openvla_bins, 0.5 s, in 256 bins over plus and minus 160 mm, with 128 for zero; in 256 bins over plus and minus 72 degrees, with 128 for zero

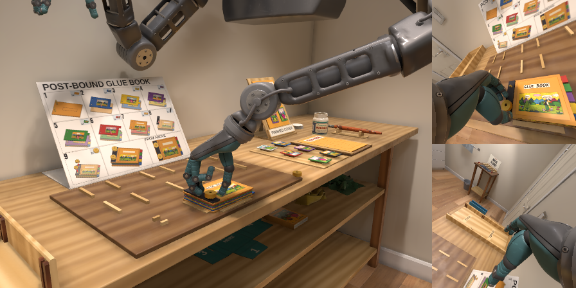R -330 -300 781, 0 97 24, -69 17 -71, 96, tips 15 -12 123, 21 106 124, 4 106 125, -13 107 122. L -11 97 748, 0 97 24, 97 5 -22, 34, tips 15 -22 124, 23 -71 125, 7 -71 125, -10 -40 66. Base. Camera 333, 0 -97 -24

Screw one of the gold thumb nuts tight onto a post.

128 128 128 128 128 128 255 128 128 128 128 128 128 128 128 128 128 128 128 126 127 128 128 39 106 90 128 128 128 128 128 128 128 128 128 128 128 128 128 128 128
